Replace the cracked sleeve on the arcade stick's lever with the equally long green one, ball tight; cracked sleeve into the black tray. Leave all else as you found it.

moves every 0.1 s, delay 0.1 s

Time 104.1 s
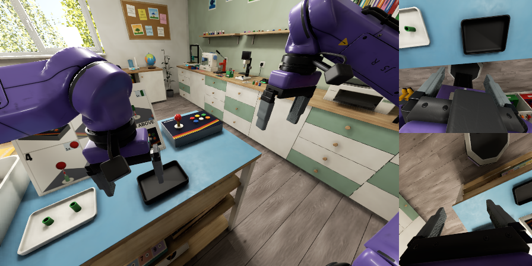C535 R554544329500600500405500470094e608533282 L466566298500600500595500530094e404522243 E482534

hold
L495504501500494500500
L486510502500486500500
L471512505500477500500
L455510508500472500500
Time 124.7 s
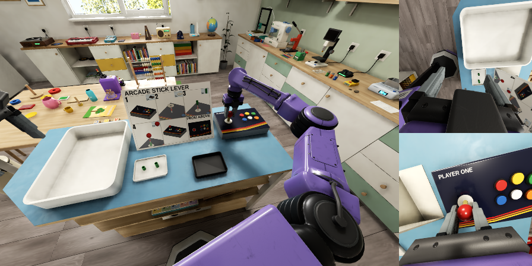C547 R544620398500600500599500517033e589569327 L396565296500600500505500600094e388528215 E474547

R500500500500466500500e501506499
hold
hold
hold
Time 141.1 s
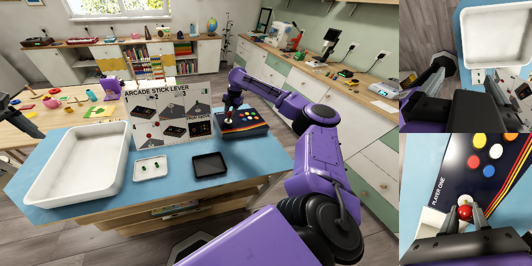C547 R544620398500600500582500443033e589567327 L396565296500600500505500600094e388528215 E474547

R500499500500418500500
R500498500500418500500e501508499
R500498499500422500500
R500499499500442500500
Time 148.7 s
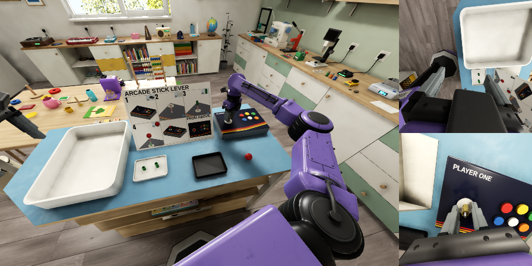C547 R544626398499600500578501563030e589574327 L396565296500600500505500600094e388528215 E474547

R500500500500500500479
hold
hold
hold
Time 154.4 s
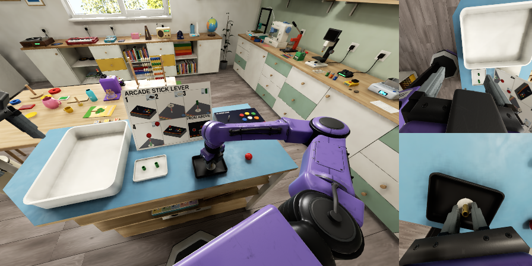C547 R515638331500600500578500563028e598575322 L396565296500600500505500600094e388528215 E474547

R500477500
R491464500
R479457500500500500503
R462464500
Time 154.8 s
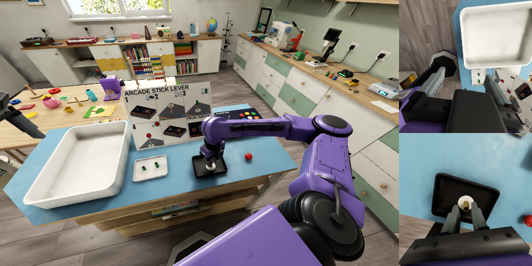C547 R514631331499600500578500563028e598573322 L396565296500600500505500600094e388528215 E474547

R447477501e448488528
R437490501e438492529
R431498500e433495526
R430501500e430498521
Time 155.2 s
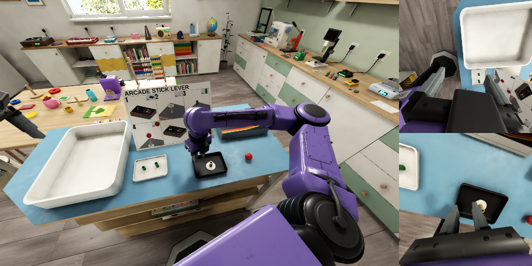C547 R498623332500600500578500563031e585568329 L396565296500600500505500600094e388528215 E474547

R429502500500500500503e429498515
R429502500e431501510
R429503500
R432503500
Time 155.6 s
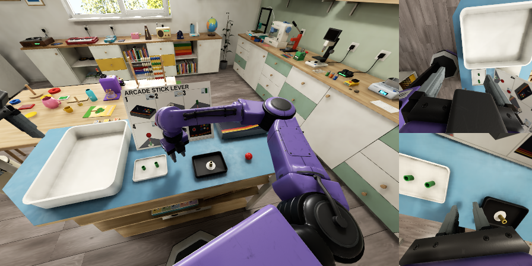C547 R479623332501600500578499563034e562567335 L396564296500600500505500600094e388528215 E474547

R437504500
R450509500
R466516500e468512495
R481517500
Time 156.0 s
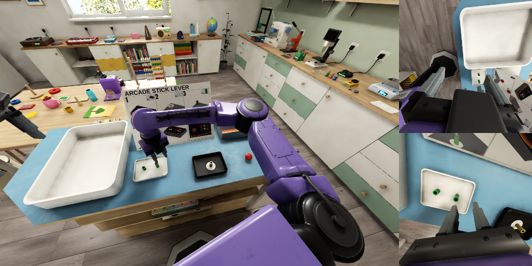C547 R457625332501600500578499563034e542567335 L396565296500600500505500600094e388528215 E474547

hold
hold
hold
hold
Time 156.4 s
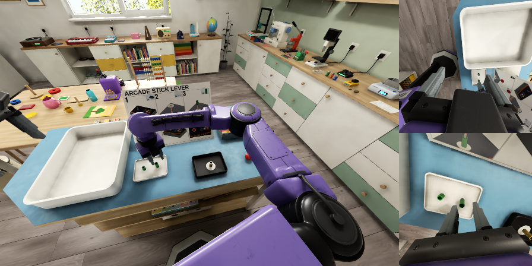C547 R454629332500600500578500563034e537570334 L396565296500600500505500600094e388528215 E474547

hold
R497511498500500500497
R494521497
R493528496
R495528497
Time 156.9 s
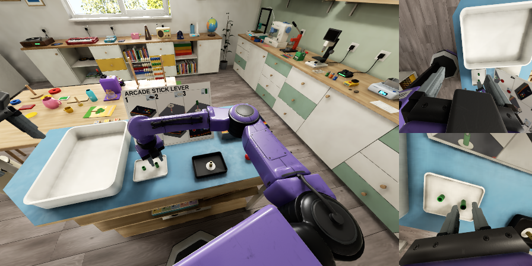C547 R453633331501600500578500563031e536572334 L396565296500600500505500600094e388528215 E474547

R498519499500500501500
R499511499
hold
hold
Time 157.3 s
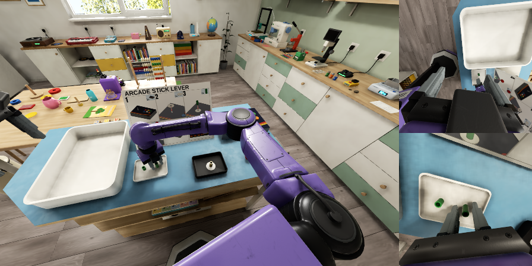C547 R452639331500600500578500563031e535575333 L396565296500600500505500600094e388528215 E474547

hold
hold
R501486500e501495501
R501470500500502500503e502488501
R505452501498509499500
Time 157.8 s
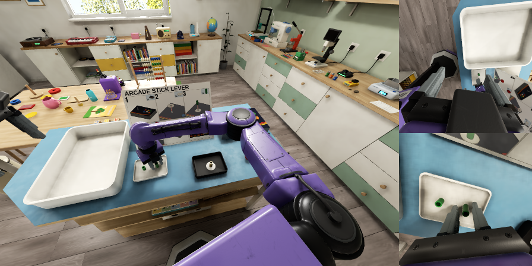C547 R452637331500600500578500563031e535575333 L396565296500600500505500600094e388528215 E474547

R512443501496516497505
R528447503495523496500
R544457505494526496504e539469503 L503501500500499500496
R559474507493527497500e555480504 L514506502500496497500
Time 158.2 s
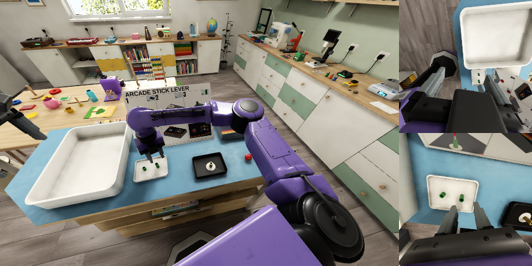C547 R457622331502600496587500549042e538567334 L396566296500600500505500600094e388528215 E474547

R567488508493528497504e564492503 L530512504500492494491
R571497509492528497500 L546520506500488490500
R572503509492528497504 L558527508501485488494
R572504509492528498500 L565530509501482486500
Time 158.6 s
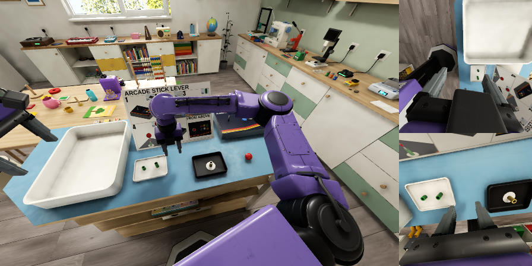C547 R477616334502599489598501521050e557561335 L405569298506600500496500600078e387529216 E474547

R571505508492528499503 L568531509502481485495
R571505508492528500500e572509478 L570531509503481484500
R571505508492527500504e569512473 L570531510504481484494
R567506508493526500500e563514470 L570531510505481484500
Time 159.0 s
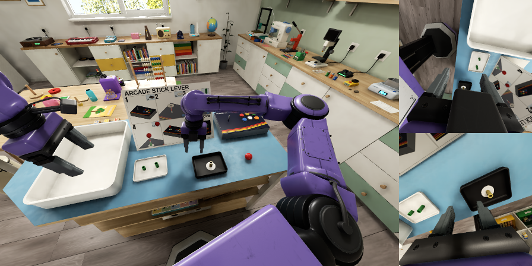C547 R499618337497598481600501491057e579561331 L426579301521598505477500597067e384534220 E474547

R561508507493524500500 L570531511506480484495
R545514505494521500500 L570531511507480485500
R530519504496516500500 L570531511507480485494
R515517502497511500500 L569530512508481485500
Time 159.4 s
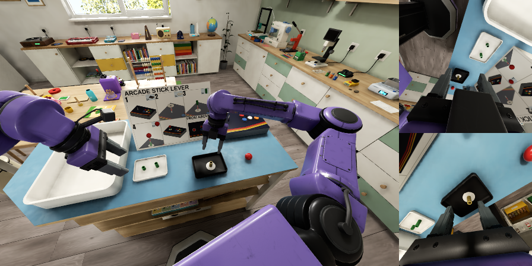C547 R516621339491597476594501466057e598566321 L447589305533593517456499590056e382538225 E474547

L569530512509481485494
L568530513509481486500
L568530512510481487495
L568529512511481487500
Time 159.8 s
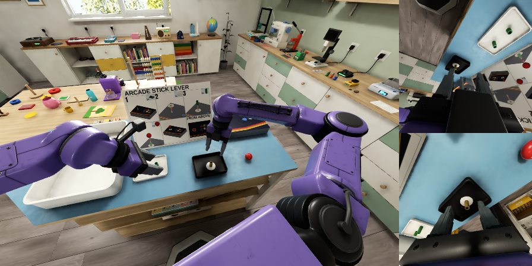C547 R519624339489596475591500459057e602568319 L468598309540586532438499579045e385539233 E474547

L568530511511481488494
L568530510512482488500
L567531510512482489495
L565533512513483489500
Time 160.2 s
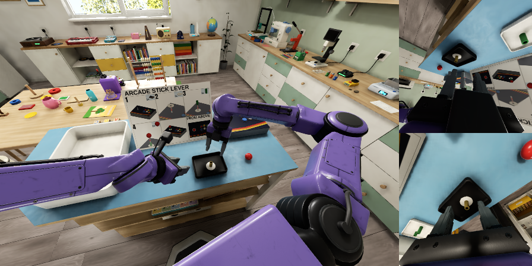C547 R519624340489596475591500459057e601568319 L489608313540577550423498563034e397533247 E474547

L561535516513482489495
R500500500 L552538521514483490500
L542539523513484491500
L529537521510488494500
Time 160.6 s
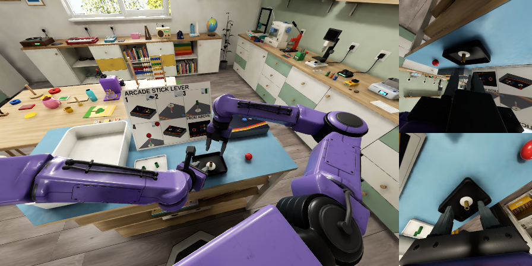C547 R519624339489596475591500459057e601568319 L506620319535566567412499547030e413541266 E474547

L519531518507493496500
L509521512
hold
L501505503
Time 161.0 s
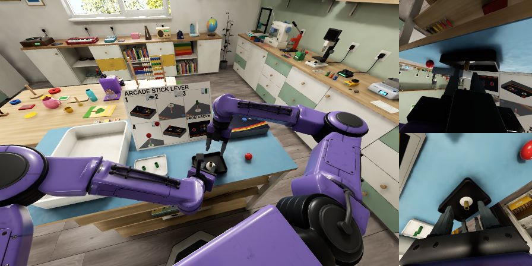C547 R519624339489596475591500459057e601568319 L512629324532559574408500540030e424552275 E474547

hold
hold
hold
L503507509500500500496
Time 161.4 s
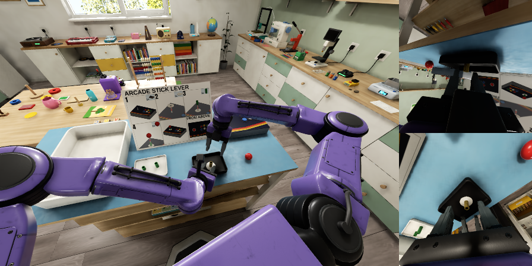C547 R519624339489596475591500459057e601568319 L512630324532559574408500540030e424553276 E474547

L506513518
L508518523
L508517522
L506512515
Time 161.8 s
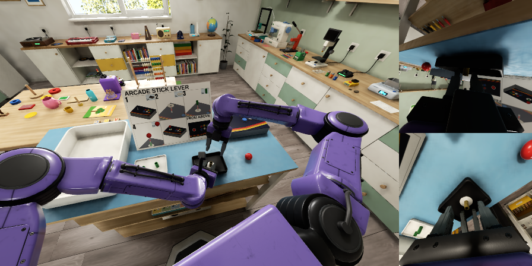C547 R519624340489596475591500459057e601568319 L514633329532559574408500540026e426556278 E474547

hold
hold
hold
hold
L500500500500500500482
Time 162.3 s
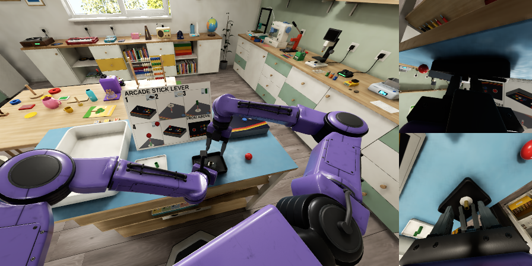C547 R519624340489596475591500459057e601568319 L515636332532559574408500540026e428559279 E474547

hold
hold
hold
R499500499 L500499500
R497502493 L500493500
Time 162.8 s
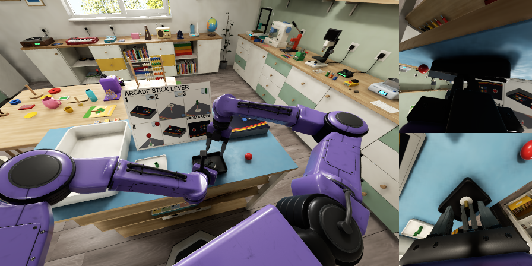C547 R519624339489596475591500459057e601568319 L515636332532559574408500540014e428559279 E474547

R494503487 L500486500
R493504483 L500482500
R493503483 L500482500
R495502488 L500488500
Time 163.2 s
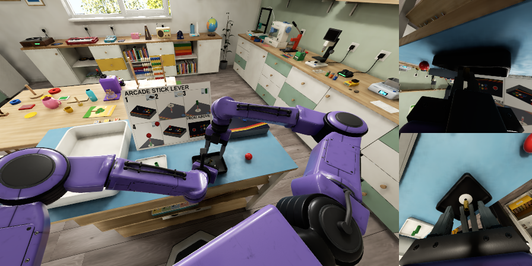C547 R517625336489596475591500459057e601568319 L515632332532559574408500540014e427557278 E474547

R497501494 L500493500
Le501495499
hold
hold
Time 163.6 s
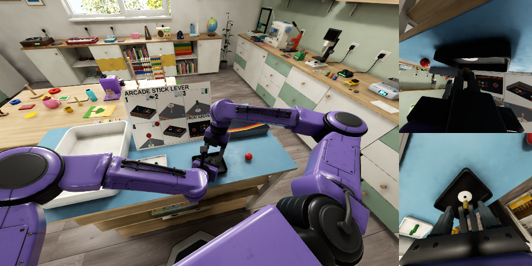C547 R516625334489596475591500459057e601568319 L516630332532559574408500540014e427555277 E474547

hold
L494507503
L489513506
L481514511
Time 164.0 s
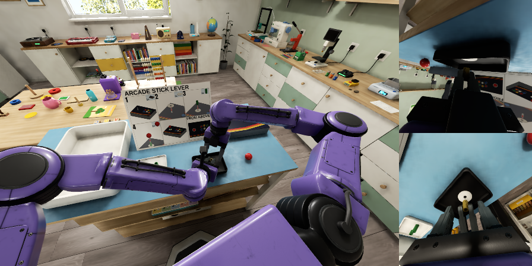C547 R516625334489596475591500459057e601568319 L515631333532559574408500540014e427554277 E474547

L477512513
L479512511
L484512508
L491510505
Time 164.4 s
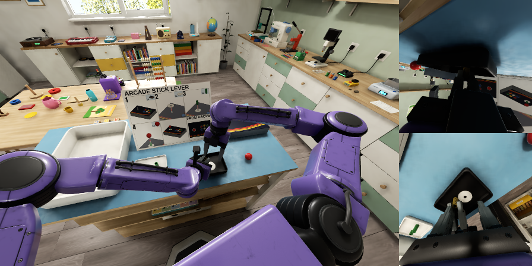C547 R516625334489596475591500459057e601568319 L509635336533559574408500540014e423558277 E474547

hold
hold
hold
L500501500500500500511
hold
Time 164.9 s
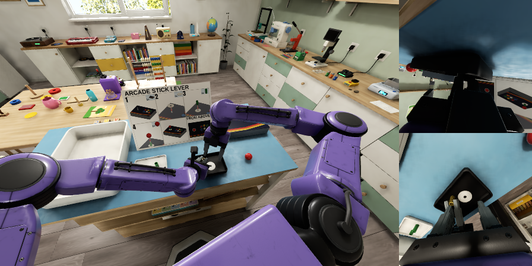C547 R516625334489596475591500459057e601568319 L507637337533559574408500540014e421559277 E474547

hold
hold
L499498498
L495491489
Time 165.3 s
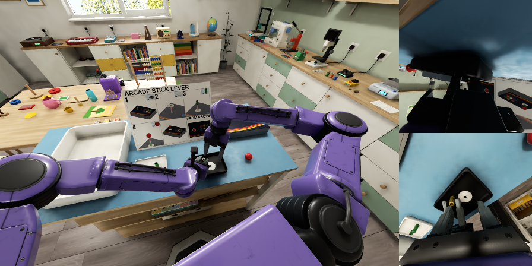C547 R516625334489596475591500459057e601568319 L507637337533559574408500540025e421560277 E474547

L490482478
L484471466499501500500
R500500499501498500500 L479462459498502501500
R500501498502491499500 L474455457495507503500e466451463
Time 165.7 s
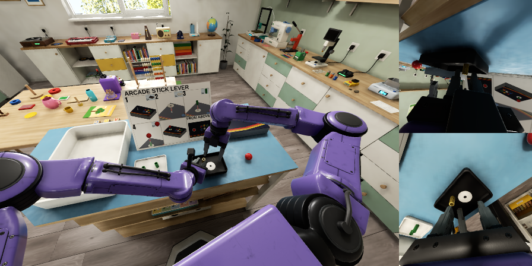C547 R516625334489596474591500459057e601568319 L505633332533559574409500540025e418555274 E474547

R500503498504482499500 L471451460492512505500e465442451
R500504498506477498500 L470449465489516507500e470437441
R500504498506475498500 L470449469488517507500e479435434
R500504498507475499500 L471450473488517507500e483445434
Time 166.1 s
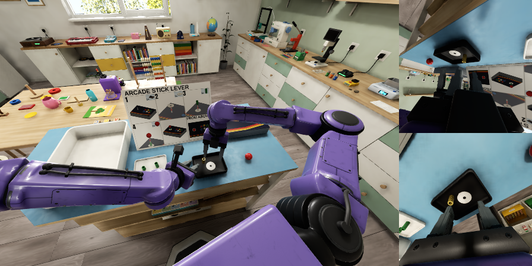C547 R516626333494597477597500476057e600568320 L495617318537567564414499551025e407539262 E474547

R500504498506476499500 L472450476490516506500e479464439
R500504498506476500500 L471450478491516506500e470488447
R499504498507475500500 L466451478490518507500
R499504498507473501500 L458452477489519509500
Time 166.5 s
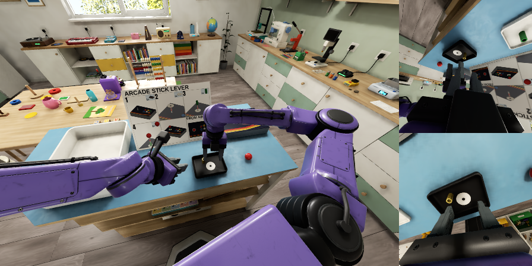C547 R516628333500599483600500502057e597568322 L485602311541576550424498565025e400526242 E474547

R498504498507472501500 L451455477488521510500
R498504498507472502500 L445458478489521511500
R498505498507472502500e502507500 L440464481489522511500
R498505498507471503500 L436468484490521512500
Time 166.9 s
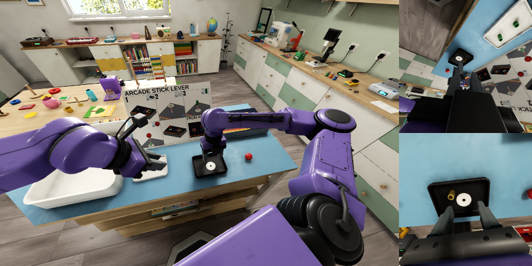C547 R516629332503599490596500529057e597568322 L472589305540585535437498577025e388532230 E474547

R498505498506471504500 L432473487491521513500
R498504498506474504500 L429477490492520513500
R499502499504482503500 L428479491493520514500
L427480492493520514500
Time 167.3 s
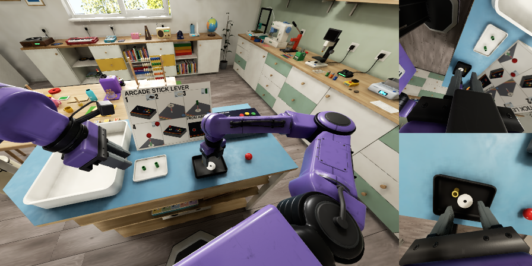C547 R515630331501600499581500559057e598570322 L448579301534593517458499591025e384534222 E474547

L426479493494520515500
L425480494495519515500
L425479494496519516500
L426480494496519516500
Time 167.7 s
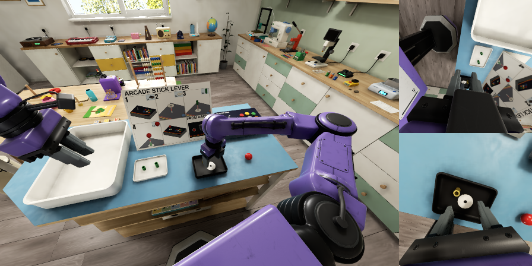C547 R515631331500600500577500563057e599570321 L428574299523597507476499597025e385533218 E474547

R500500499 L430480495497518515500
L436482496498517514500
L446484496499514512500
L458488497499511510500
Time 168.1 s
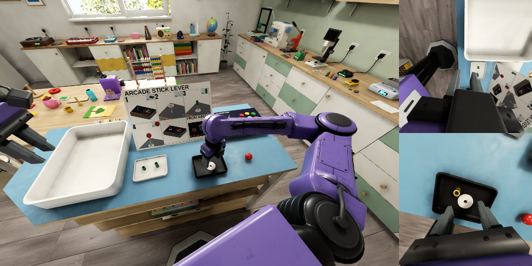C547 R515631331500600500577500563057e599570321 L404567297507600501497499600025e387530216 E474547

R500500500 L474493498
L486496499
hold
hold
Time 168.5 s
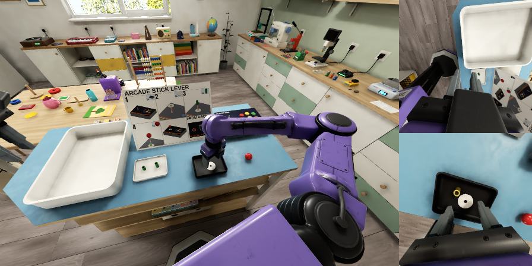C547 R515631331500600500577500563057e599570321 L396565297501600500505500600025e388528215 E474547

hold
L500500500
R500504500500500500496
R500515500
R500525500
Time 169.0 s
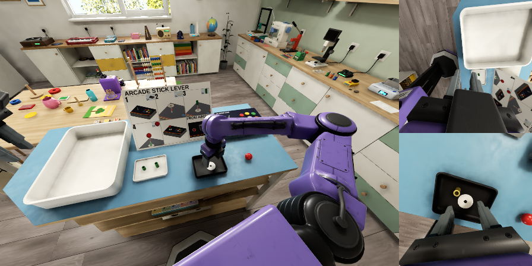C547 R515631331500600500577500563053e599571321 L395565297500600500505500600025e388527215 E474547

R500529500
R499525500
R500517499
R500510499
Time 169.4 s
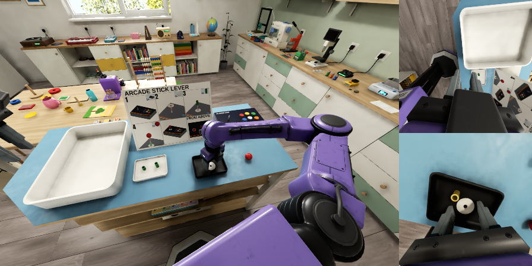C547 R515639331500600500577500563053e598573322 L395565297500600500505500600025e388527215 E474547

hold
R500502500
hold
hold
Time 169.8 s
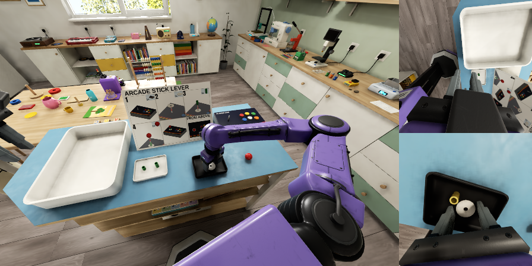C547 R515641331500600500577500563053e598574322 L395565297500600500505500600025e388527215 E474547

hold
R500501500
hold
R500501500500500500488
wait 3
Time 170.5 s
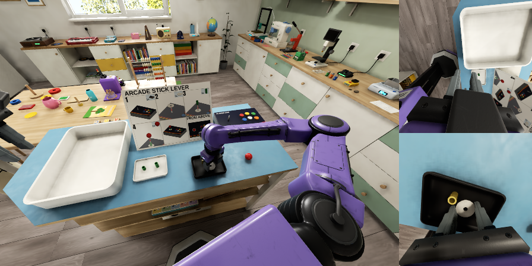C547 R515641331500600500577500563041e598574322 L395565297500600500505500600025e388527215 E474547

hold
hold
R500501500500500500496
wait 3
R500500500
R500498500
R500494500
R500489500
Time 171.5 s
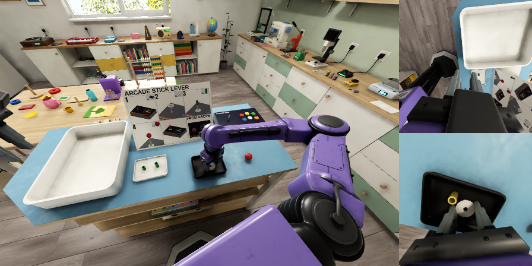C547 R515641331500600500577500563041e598573322 L395565297500600500505500600025e388527215 E474547

R500487500
hold
hold
hold
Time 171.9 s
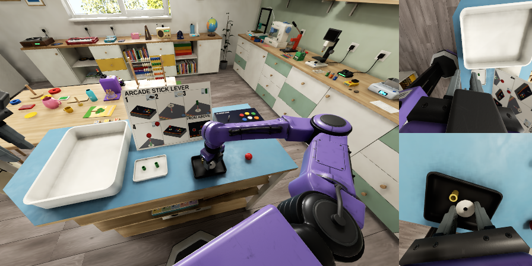C547 R515638331500600500577500563041e598572322 L395565297500600500505500600025e388527215 E474547

hold
R500485500
R500469501e503492498
R502451504e503489497
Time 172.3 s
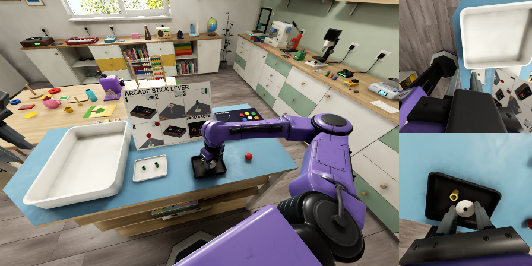C547 R515636331500600500577500563041e598572322 L395565297500600500505500600025e388527215 E474547

R506442510e503486496
R513442522
R520449536
R527464549
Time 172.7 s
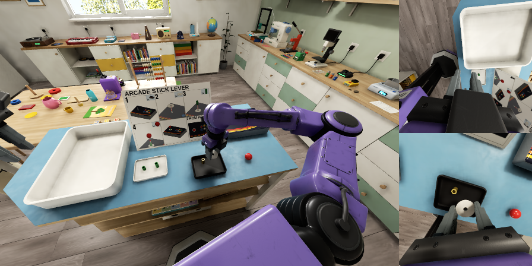C547 R517619335500600500577500563041e600568321 L395565297500600500505500600025e388528215 E474547

R531478557
R534489562
R535496564
R536499565
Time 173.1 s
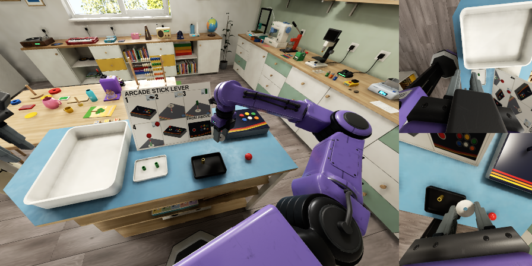C547 R527611353500600499577501563041e602567318 L395565297500600500505500600025e388528215 E474547

R536500565
R536500565
R536500564e488502510
R534501562e485503512
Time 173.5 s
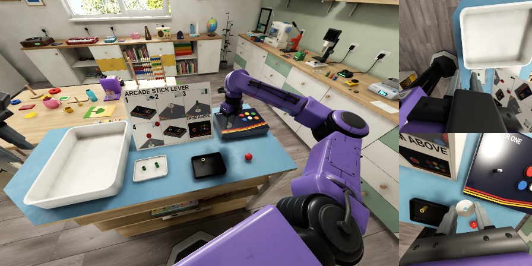C547 R538611373500600499577501563041e601567319 L395565297500600500505500600025e388528215 E474547

R531502556e484504512
R524510543
R516516529
R509515516
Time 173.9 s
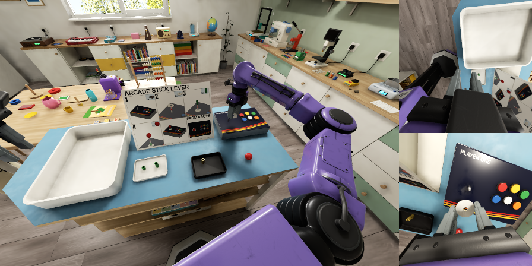C547 R547612390500600499577501563041e597567322 L395565297500600500505500600025e388527215 E474547

hold
hold
hold
R500501500
